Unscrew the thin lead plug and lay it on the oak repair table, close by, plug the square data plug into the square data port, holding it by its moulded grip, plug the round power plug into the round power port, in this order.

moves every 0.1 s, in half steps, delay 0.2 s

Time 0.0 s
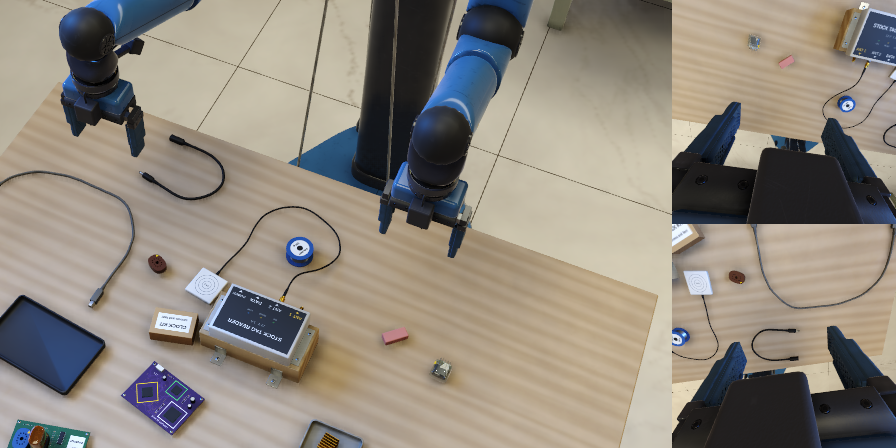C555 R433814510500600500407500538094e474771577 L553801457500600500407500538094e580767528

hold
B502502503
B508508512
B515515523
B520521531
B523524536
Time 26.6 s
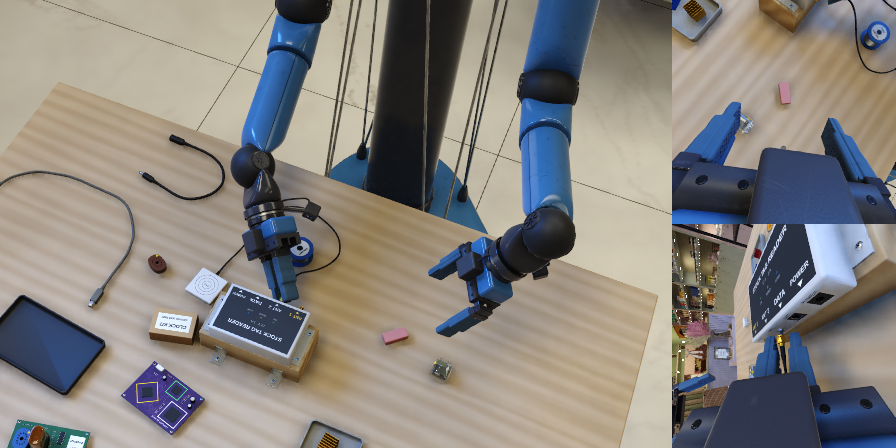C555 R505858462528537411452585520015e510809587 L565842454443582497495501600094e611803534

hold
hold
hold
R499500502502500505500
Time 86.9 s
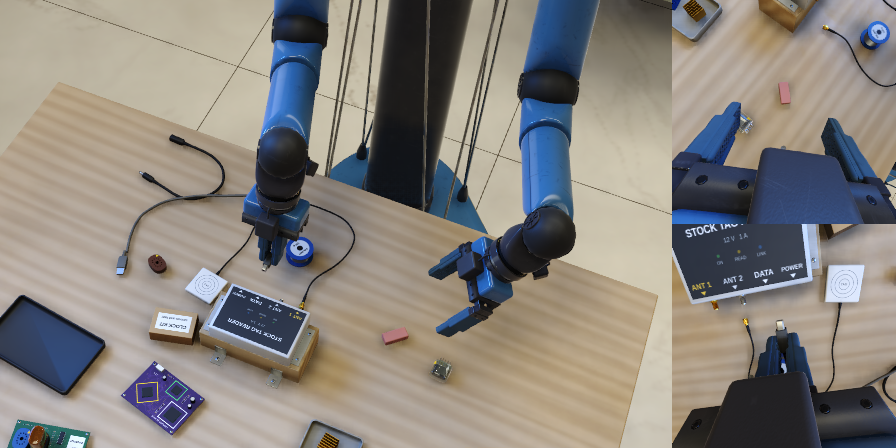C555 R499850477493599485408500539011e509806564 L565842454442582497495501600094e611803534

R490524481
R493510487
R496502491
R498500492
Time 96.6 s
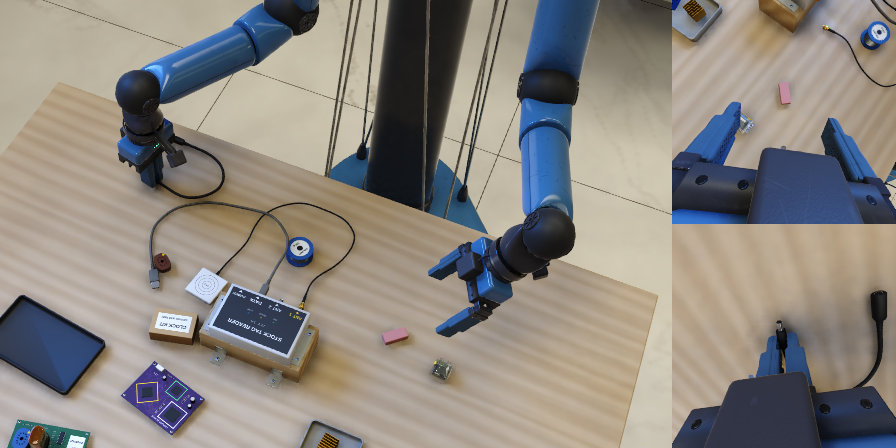C555 R443866532500600499558501581009e505809583 L565842454443582497495501600094e611803534

R495414504490500515500
R494412503489500517500
R492412502489500517500
R492412502489500517500
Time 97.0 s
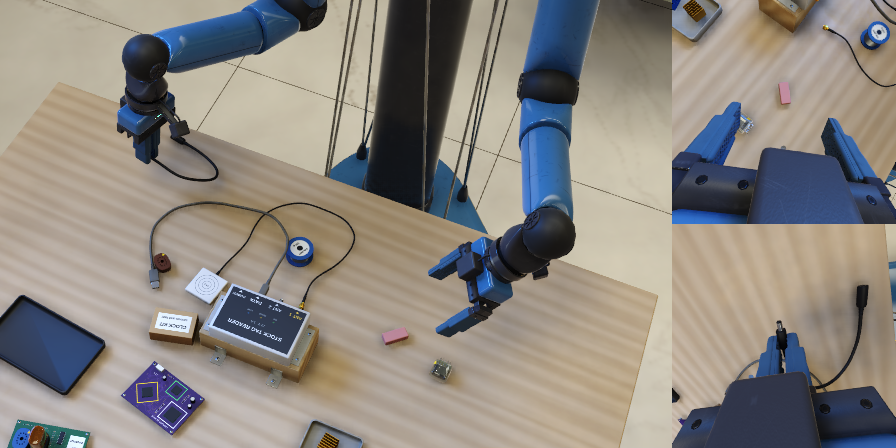C555 R442848533488599491558514580009e509809587 L565842454442582497495501600094e611803534

R495414502487498516500
R498420499490496515500
R504432489492490514500
R511446476494484510500
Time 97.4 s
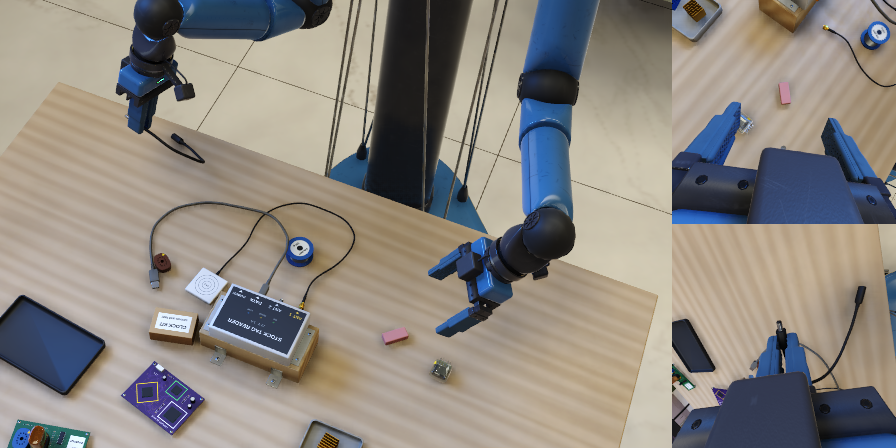C555 R441829533476595482554528579009e511809588 L565842454442582497495501600094e611803534

R519464462498478508500
R526478453501472507500
R532486447501466507500
R536490444502464505500
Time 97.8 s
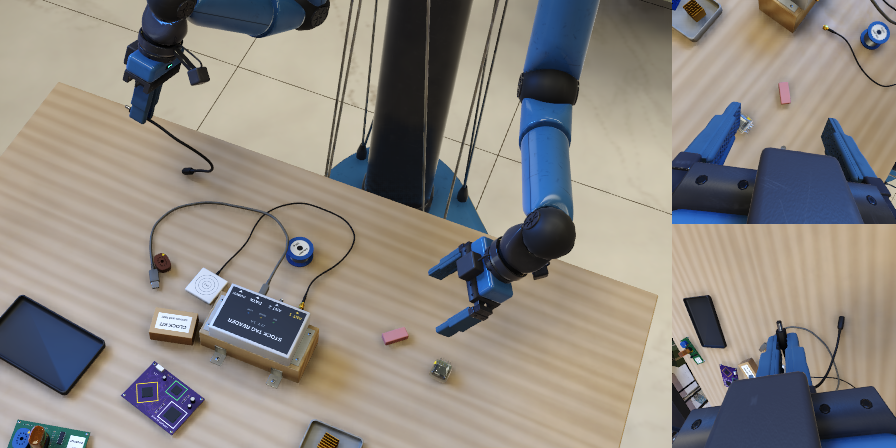C555 R445820526473593476538533586009e509809586 L565842454443582497495501600094e611803534

R540494444503464506500
R543494446503462506500
R547494448502462505500
R549494449503464504500
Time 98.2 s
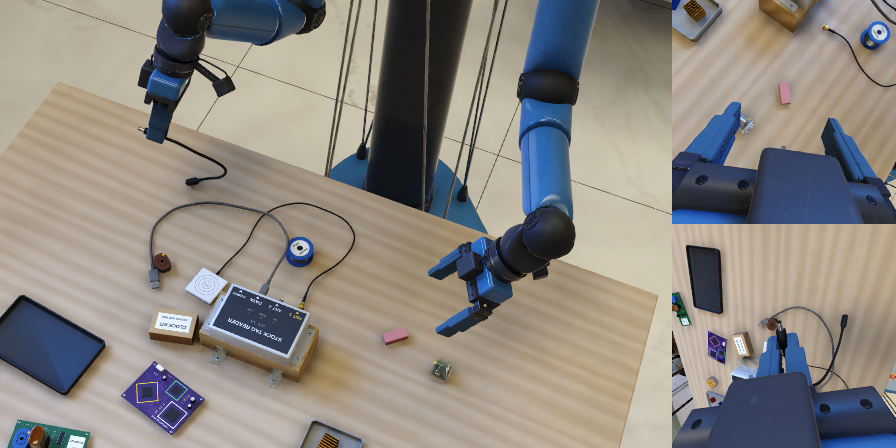C555 R453818513475592471510532594009e507809584 L565842454443582497495501600094e611803534

R552494451502464505500
R554494452502464505500
R557494454502464505500
R558494457502464505500
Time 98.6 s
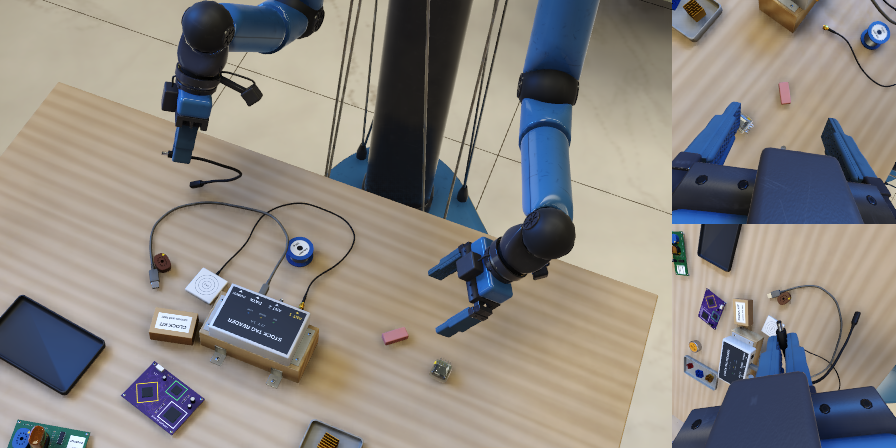C555 R465817502480592466482530594009e507808580 L565842454443582497495501600094e611803534

R559496460502464505500
R558498461503464506500
R552508465506464506500
R544518470510466503500
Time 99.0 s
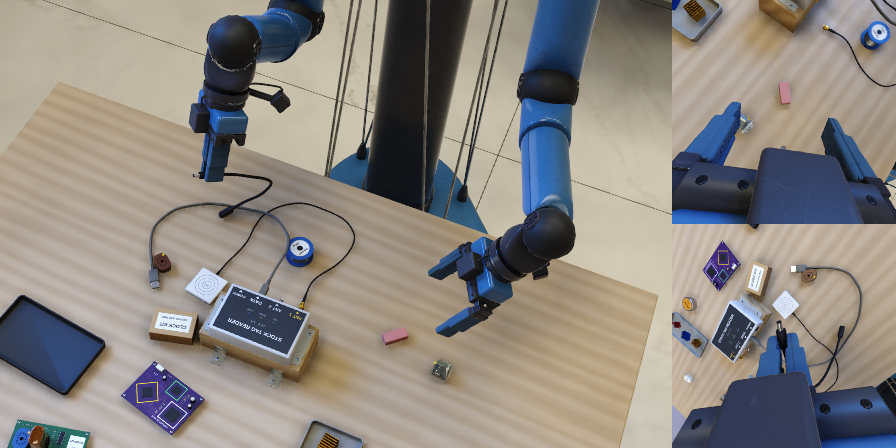C555 R478817493485592464456527586009e507808576 L565842454443582497495501600094e611803534

R534530476512468502500
R528538479517468503500
R521546482520468502500
R518550485521470500500
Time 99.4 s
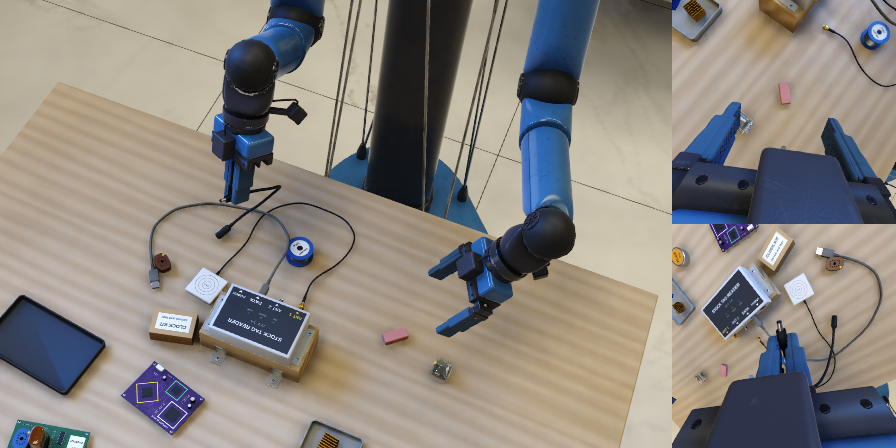C555 R486823486491595470434517573009e507807571 L565842454443582497495501600094e611803534

R517552489521470500500
R518552492521470500500
R519552495519470499500
R519548495519472499500
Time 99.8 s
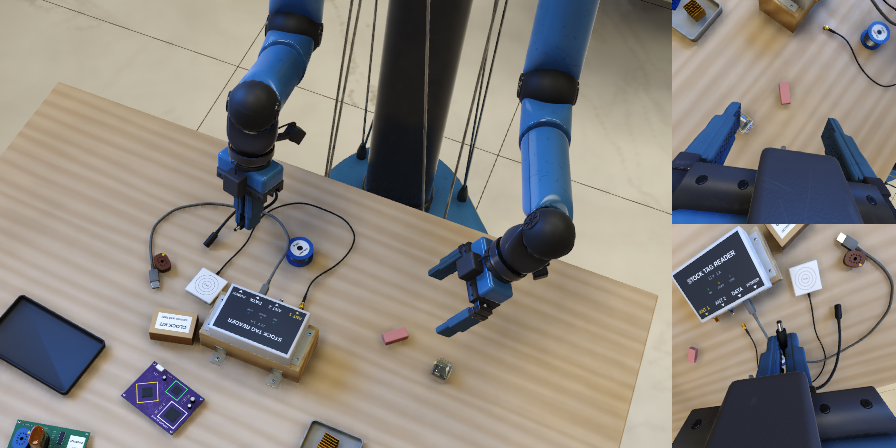C555 R490835484496599485419506558009e506806566 L565842454443582497495501600094e611803534

R514548492517476498500
R509546489513480498500
R503544486507486499500
R497542480504492500500
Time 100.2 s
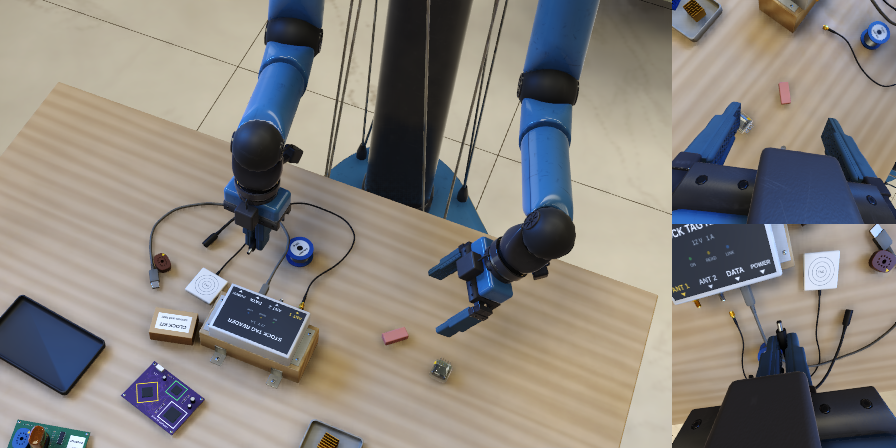C555 R493846482500600497409501542009e506805560 L565842454443582497495501600094e611803534

R494540478
R491536479
R492524482
R493512487
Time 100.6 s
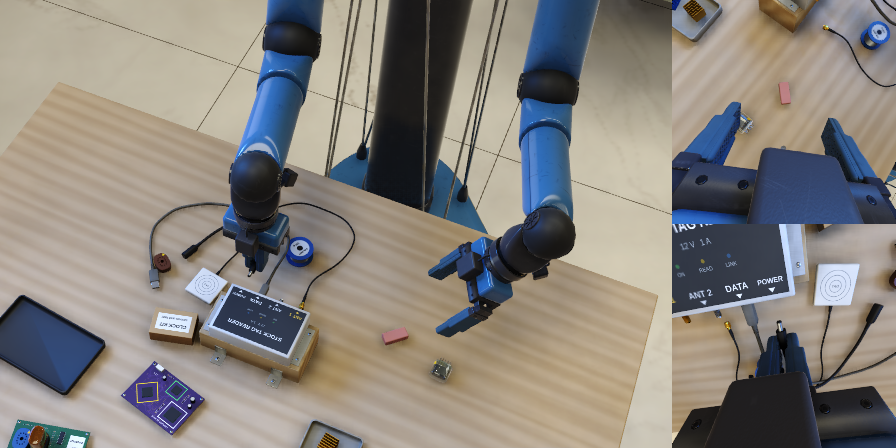C555 R492855477500600500408500538009e505803556 L565842454443582497495501600094e611803534

R496504491
R498500492
hold
hold
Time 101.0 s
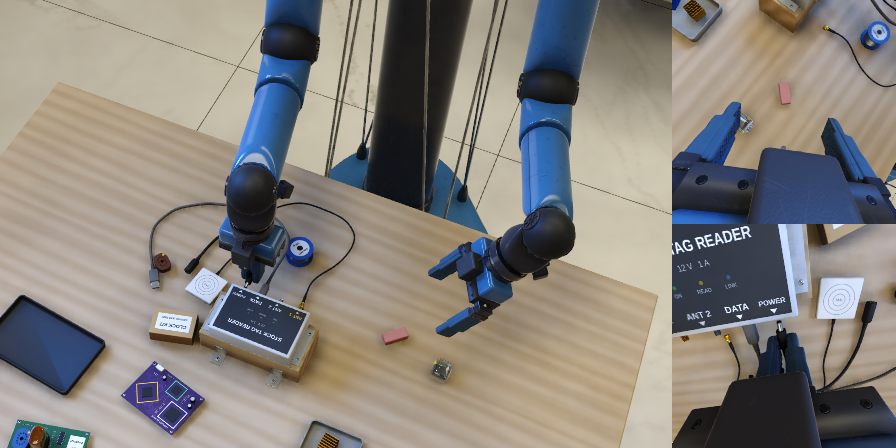C555 R491857474500600499408500538009e505802554 L565842454443582497495501600094e611803534

hold
hold
hold
hold
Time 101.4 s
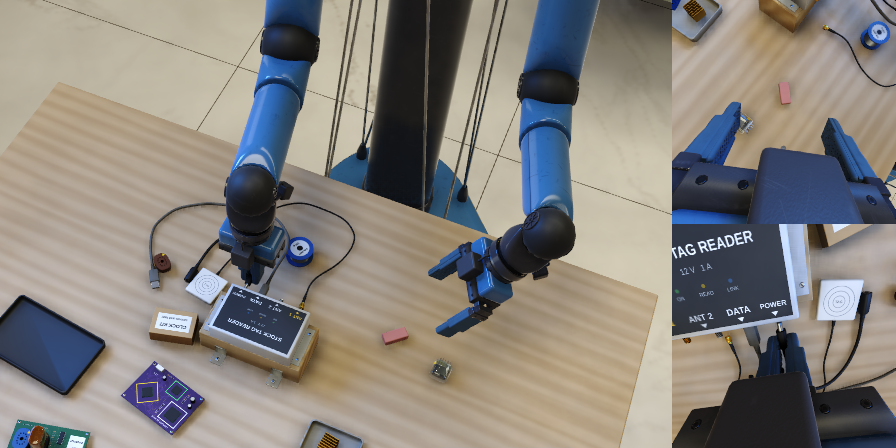C555 R491857474500600499408500538009e505802554 L565842454443582497495501600094e611803534

hold
R500500500
hold
hold
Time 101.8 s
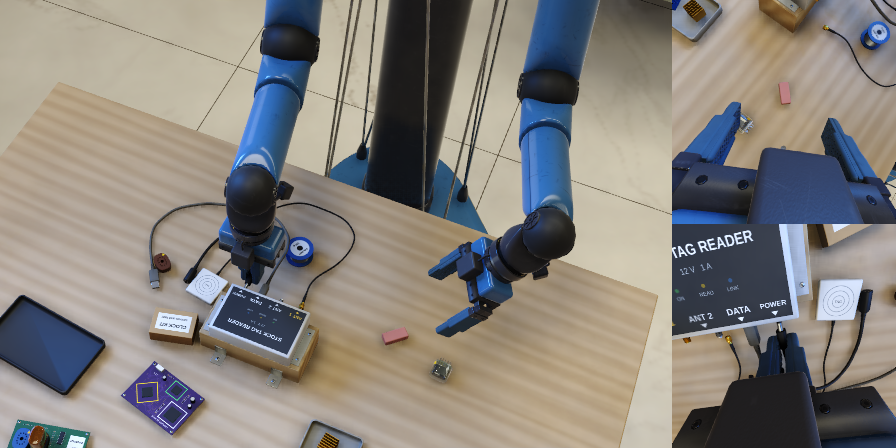C555 R491857474500600499408500538009e505802554 L565842454442582497495501600094e611803534

hold
hold
hold
hold
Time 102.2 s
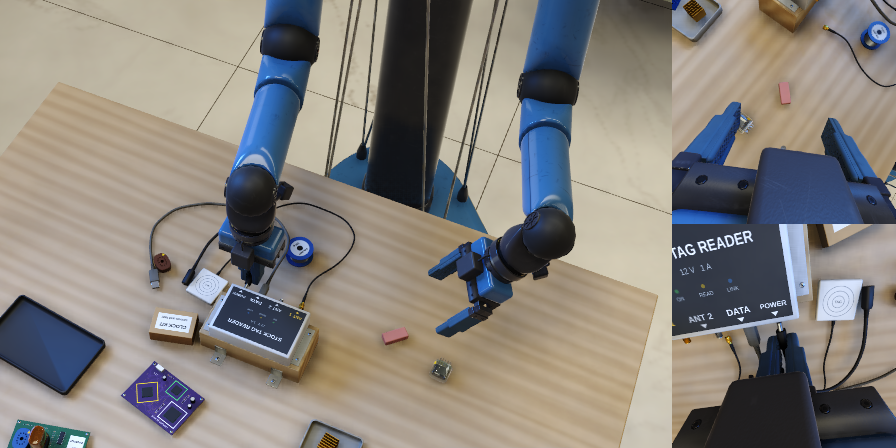C555 R491857474500600499408500538009e505802554 L565842454442582497495501600094e611803534

hold
hold
hold
hold
